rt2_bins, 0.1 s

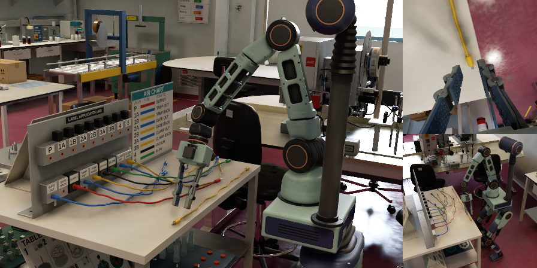R 361 170 66, 1 47 -88, -100 1 -1, 30. Base. Camera -333 1477 678, 42 -87 -26, -89 -45 3

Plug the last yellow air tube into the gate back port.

0 128 131 120 128 128 128 199 128 128 128
